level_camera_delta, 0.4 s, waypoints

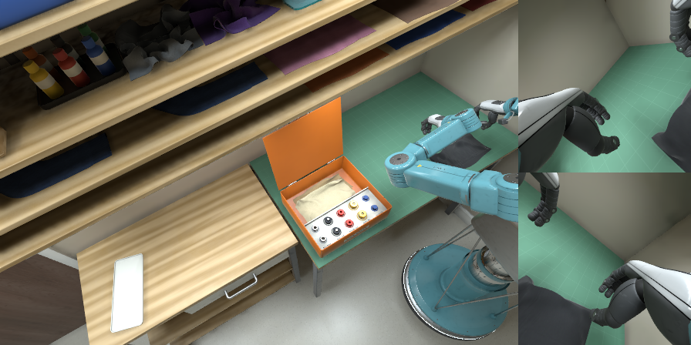R 748 1015 817, 0 100 0, -29 -1 96, 34, tips 15 22 124, 21 71 126, 4 71 125. L 552 1015 776, 0 100 0, 29 0 -96, 35, tips 15 -22 124, 21 -72 125, 4 -72 125. Base. Camera 1178, -13 83 55, 99 16 0

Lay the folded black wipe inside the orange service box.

R536611562498478499500t500500500i500500500m500500500 L557613508498479500501t500500500i500500500m500500500
